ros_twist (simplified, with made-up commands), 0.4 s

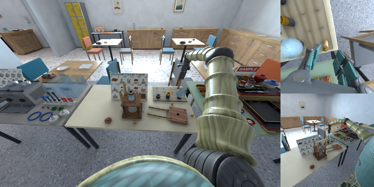R 751 -922 193, 0 -1 -100, 49 -87 1, 50. Base. Head -27 41. Camera 126 -75 772, 67 -32 -66, -45 -89 -2

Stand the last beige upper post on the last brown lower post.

twist: {linear: {x: -0.004, y: 0.034, z: -0.058}, angular: {x: -0.01, y: 0.00, z: 0.00}}
gripper: {position: 0.050}
cmd_vel: {linear: {x: 0.000, y: 0.000}, angular: {z: 0.000}}
head: {pan: 0.00, tilt: 0.00}
